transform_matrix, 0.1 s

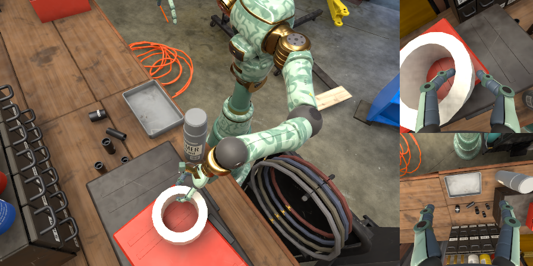R 357 -39 430, 0 0 -100, 0 100 0, 83, tips 0 -50 96, 0 49 97. L 545 370 252, 68 -12 -72, -41 -88 -24, 27, tips 0 19 96, 0 -19 97. Camera 615 538 815, -30 -43 -85, -86 51 4
right matrix: -1.000 0.001 -0.003 0.357 0.001 1.000 -0.002 -0.039 0.003 -0.002 -1.000 0.430; gripper: 0.083; thumb: 0.000 -0.050 0.096; index: 0.000 0.049 0.097
left matrix: 0.607 -0.411 0.681 0.545 -0.460 -0.879 -0.120 0.370 0.648 -0.240 -0.723 0.252; gripper: 0.027; thumb: 0.000 0.019 0.096; index: 0.000 -0.019 0.097

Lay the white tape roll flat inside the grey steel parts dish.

right matrix: -1.000 0.001 -0.002 0.356 0.001 1.000 -0.001 -0.039 0.002 -0.001 -1.000 0.430
left matrix: 0.607 -0.411 0.681 0.545 -0.460 -0.880 -0.120 0.370 0.648 -0.240 -0.723 0.250; gripper: 0.018; thumb: 0.000 0.014 0.096; index: 0.000 -0.014 0.097
